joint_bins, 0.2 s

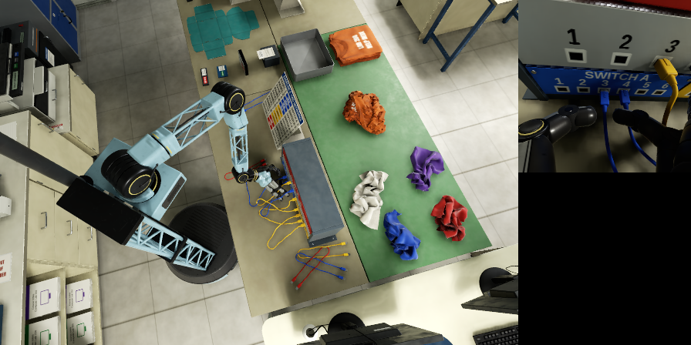R joints 13 93 -16 108 23 -63 114, 523 -395 42, 48 -64 -60, -76 -64 8, 21, tips 0 -23 157, 30 122 159, 0 21 160, -30 123 159. Torso joints 865. Camera -26 -639 1659, 30 22 -93, 48 -88 -5

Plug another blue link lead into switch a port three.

128 128 128 128 128 128 128 24 128 131 128 128 128 128 128 124 128 128 126 131 128
